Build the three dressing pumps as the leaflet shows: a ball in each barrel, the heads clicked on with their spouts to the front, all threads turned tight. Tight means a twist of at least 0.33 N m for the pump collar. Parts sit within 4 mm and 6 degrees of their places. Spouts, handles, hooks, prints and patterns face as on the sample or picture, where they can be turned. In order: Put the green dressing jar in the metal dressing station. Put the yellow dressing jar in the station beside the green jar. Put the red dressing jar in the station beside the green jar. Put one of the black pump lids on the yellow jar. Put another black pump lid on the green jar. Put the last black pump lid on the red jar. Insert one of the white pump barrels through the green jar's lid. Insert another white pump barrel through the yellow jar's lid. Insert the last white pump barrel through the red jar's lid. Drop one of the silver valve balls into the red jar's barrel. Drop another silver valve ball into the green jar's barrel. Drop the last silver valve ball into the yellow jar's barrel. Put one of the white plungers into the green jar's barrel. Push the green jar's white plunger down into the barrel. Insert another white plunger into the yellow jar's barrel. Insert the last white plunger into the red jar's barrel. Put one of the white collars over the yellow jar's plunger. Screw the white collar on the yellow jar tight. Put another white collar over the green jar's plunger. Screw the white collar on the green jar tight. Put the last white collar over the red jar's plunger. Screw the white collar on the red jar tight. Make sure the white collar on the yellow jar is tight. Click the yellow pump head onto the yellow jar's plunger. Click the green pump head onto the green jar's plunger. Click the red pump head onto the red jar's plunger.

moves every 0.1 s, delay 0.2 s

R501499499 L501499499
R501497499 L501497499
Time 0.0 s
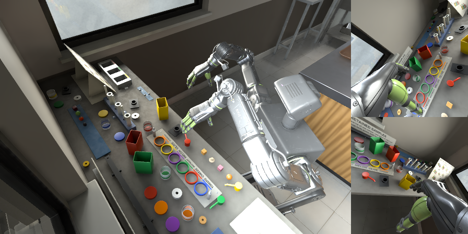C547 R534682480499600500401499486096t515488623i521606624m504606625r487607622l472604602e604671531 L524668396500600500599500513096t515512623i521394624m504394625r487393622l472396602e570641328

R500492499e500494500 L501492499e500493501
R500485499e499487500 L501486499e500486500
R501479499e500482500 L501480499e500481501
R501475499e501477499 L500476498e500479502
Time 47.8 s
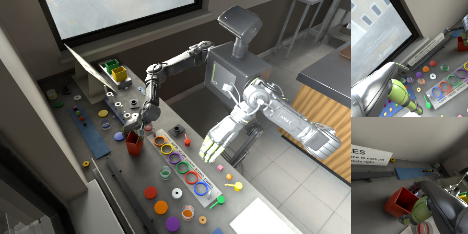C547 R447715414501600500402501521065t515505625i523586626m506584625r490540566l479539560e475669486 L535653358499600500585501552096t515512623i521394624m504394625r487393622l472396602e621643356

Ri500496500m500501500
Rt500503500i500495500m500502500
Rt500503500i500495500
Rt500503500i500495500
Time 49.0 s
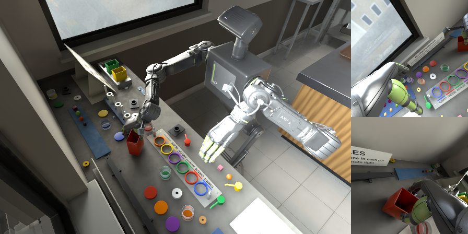C547 R447712414501600500402501521052t515511625i524578625m506579625r490540562l479540556e475668486 L535653358499600500585501552096t515512623i521394624m504394625r487393622l472396602e621643356

R491454519500502500500e492464513 Le500500500
R486459530500504500500r500501497l500500498e490460521
R483463536500505500500e490465527
R482465538500505500500l500501498e493465529
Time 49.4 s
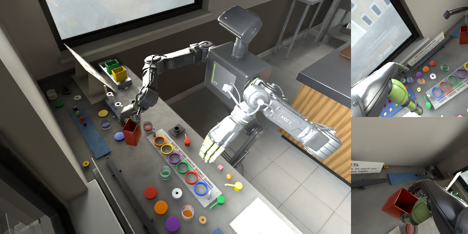C547 R445694420501600500403501524052t515510624i524578625m506578625r490540559l479540554e472657489 L536653358499600500585501552096t515512623i521394624m504394625r487393622l472396602e622643356

R480468539500506500500e495467530
R480474541500507500500t502521497r499501499e497473531
R480477544500506500500e497479533
R479484546501506500500e497489534
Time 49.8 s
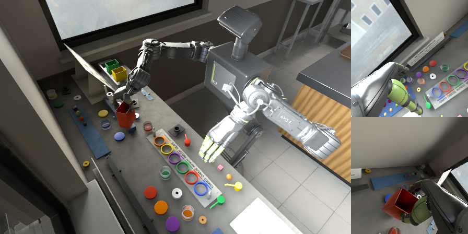C547 R436680436500600499405501532052t515510624i524578625m506578625r490541557l478541551e469642503 L535653358499600500585501552096t515512623i521394624m504394625r487393622l472396602e622643356

R477489547500507500500m500491498r500502499l500501499
R476492548500507500500
R477494548500507500500
R477496547500507500500
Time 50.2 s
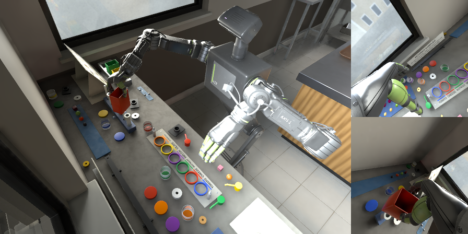C547 R427674456500600499409501541052t516510624i524578625m506578625r490543556l478541551e467636518 L535653358499600500585501552096t515512623i521394624m504394625r487393622l472396602e622643356

R478496547500507500500e501500528
R479496544501507500500e503499526
R484496535500505500500
R489497525500503500500
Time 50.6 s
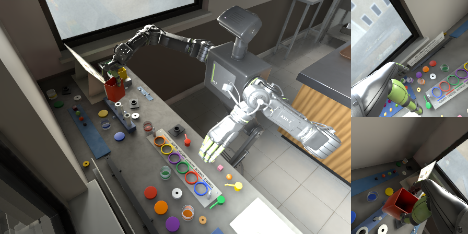C547 R417673476500600499414501551052t516510624i524578625m507578625r490543556l478542550e467637533 L535653358499600500585501552096t515512623i521394624m504394625r487393622l472396602e622643356

R495498513
R499499504500501501500
hold
hold
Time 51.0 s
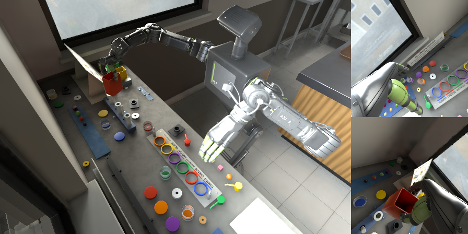C547 R412672485500600499416501554052t516510624i524578625m507578625r490543556l478542550e468637539 L535653358499600500585501552096t515512623i521394624m504394625r487393622l472396602e622643356

hold
hold
B499497500
B495488501
B489475501
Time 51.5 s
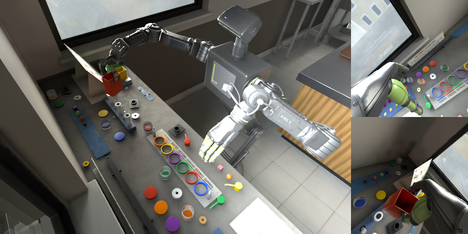C547 R412672485500600499416500554052t516510624i524578625m507578625r490543556l478542550e468638539 L535653358499600500585501552096t515512623i521394624m504394625r487393622l472396602e622643356

B483462502
B479453502
B476447503
B475445503
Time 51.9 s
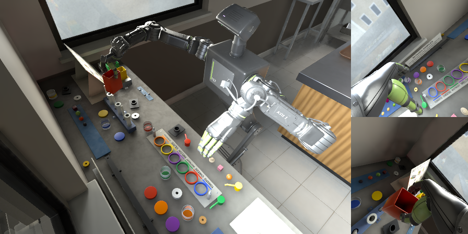C547 R411672493500600500416500554052t516510624i524578625m507578625r490543556l478542550e466638550 L534654367499600501585500552096t515512623i521394624m504394625r487393622l472396602e620642367

B477447503
B480453503
B483462502
B488473501
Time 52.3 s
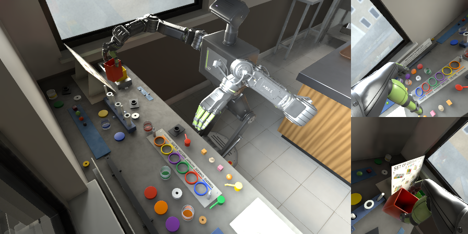C547 R407672520500600499415500553052t516510624i524578625m507578625r490543556l478542550e462638574 L531653395499600500585501553096t515512623i521394624m504394625r487393622l472396602e618643393

B494486501
R503497496
hold
hold
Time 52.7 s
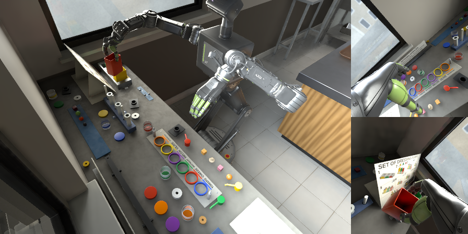C547 R404672533500600499415501553052t516510624i524578625m507578625r490543556l478542550e459638587 L529653409500600499585501553096t515512623i521394624m504394625r487393622l472396602e616643407

hold
hold
hold
hold
